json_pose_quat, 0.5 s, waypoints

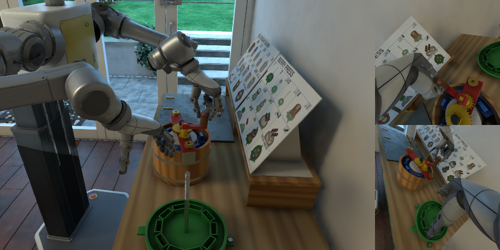R 461 -409 1056, 0 0 -100, 68 73 0, 104, tips 9 -10 133, 25 112 135, 6 113 135, -11 113 131. L 589 -146 1051, -2 -1 -100, -98 21 2, 11, tips 15 -32 134, 17 -69 135, 7 -48 68, -11 -47 60. Base. Camera 637 -931 1463, -11 86 -50, 99 14 2
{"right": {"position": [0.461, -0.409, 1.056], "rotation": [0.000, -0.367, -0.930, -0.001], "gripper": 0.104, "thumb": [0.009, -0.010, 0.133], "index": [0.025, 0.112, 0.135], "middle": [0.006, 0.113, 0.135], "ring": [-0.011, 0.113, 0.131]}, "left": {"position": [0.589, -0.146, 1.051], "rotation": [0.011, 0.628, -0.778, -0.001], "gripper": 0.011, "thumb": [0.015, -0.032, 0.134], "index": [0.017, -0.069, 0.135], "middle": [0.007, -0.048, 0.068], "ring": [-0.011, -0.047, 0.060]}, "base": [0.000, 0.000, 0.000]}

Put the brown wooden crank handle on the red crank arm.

{"right": {"middle": [0.007, 0.113, 0.135]}, "left": {"gripper": 0.021, "thumb": [0.014, -0.024, 0.134], "index": [0.017, -0.077, 0.135], "middle": [0.007, -0.047, 0.073], "ring": [-0.011, -0.046, 0.064]}}
